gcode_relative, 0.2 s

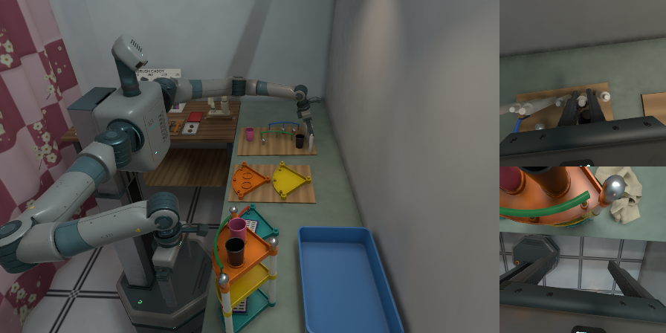R 384 -579 256, 0 0 -100, 0 -100 0, 128. L 774 545 93, 31 4 -95, 12 -99 0, 21. Base. Camera 668 -1091 1031, -12 80 -59, 99 14 -2

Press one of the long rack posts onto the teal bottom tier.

T2 G91 G1 X0.0 Y0.0 Z20.3 A0.0 B0.0 C0.0 S0.0
